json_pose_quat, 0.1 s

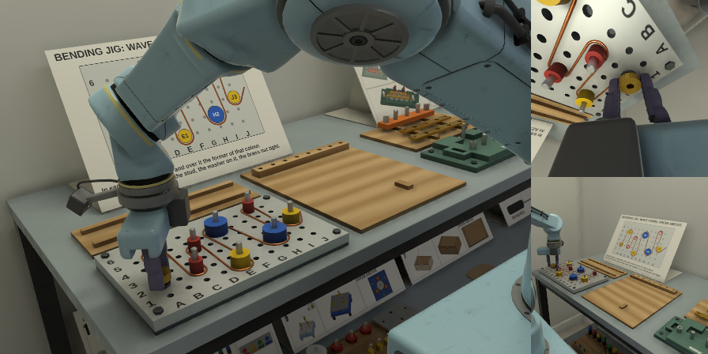R 383 395 42, 0 0 -100, -82 57 0, 26. Camera -156 589 368, 78 -51 -37, -57 -82 -6
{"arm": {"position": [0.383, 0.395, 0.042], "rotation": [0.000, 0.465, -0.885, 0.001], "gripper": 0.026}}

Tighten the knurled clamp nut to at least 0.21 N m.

{"arm": {"position": [0.382, 0.393, 0.045], "rotation": [-0.001, 0.366, -0.931, 0.002], "gripper": 0.000}}
